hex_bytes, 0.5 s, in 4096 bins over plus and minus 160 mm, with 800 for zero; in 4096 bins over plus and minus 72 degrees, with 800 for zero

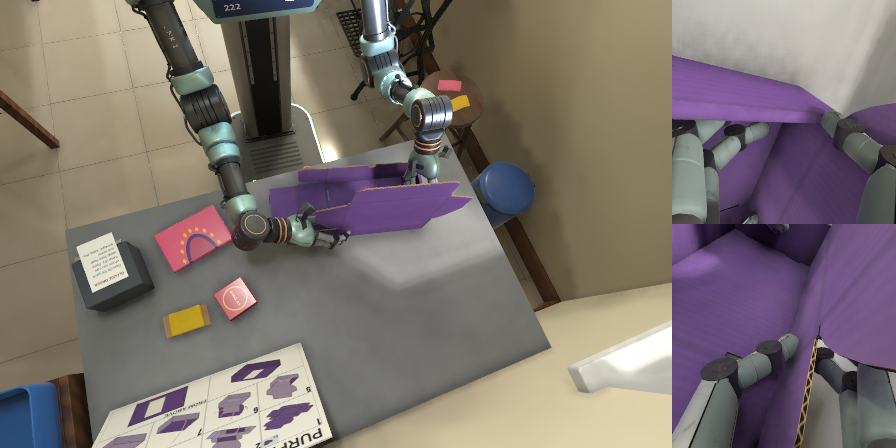R 100 858 287, 88 42 20, 38 -39 -84, 0, tips 0 4 139, 12 26 147, -12 14 146. L 308 829 365, 13 86 -50, 42 -51 -75, 50, tips 0 41 144, 12 -33 147, -12 -20 144. Base. Camera 895, 10 94 33, 99 -11 0

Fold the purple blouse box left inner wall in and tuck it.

7FC802801800800800FFF8008008008008008008008008007E885578A73B7D77F1AE28008378098007DF8078007E0806800800800
